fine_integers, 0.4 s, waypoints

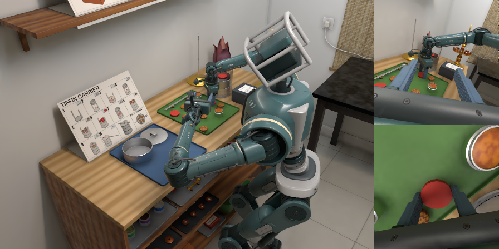R 414 -470 17, 0 0 -100, 55 -83 0, 53. L 369 -138 249, 3 -100 1, -100 -3 1, 68. Base. Camera -2 1194 1050, 26 -78 -57, -95 -30 -3
41418,-46967,1696,30046,9064,-71,5283,36914,-13775,24885,12267,-11851,12254,6781,0,0,0

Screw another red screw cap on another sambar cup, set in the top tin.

42960,-47735,6490,28924,12151,-22,4307,36948,-13805,24893,12321,-11876,12237,6781,-41,-8,-2
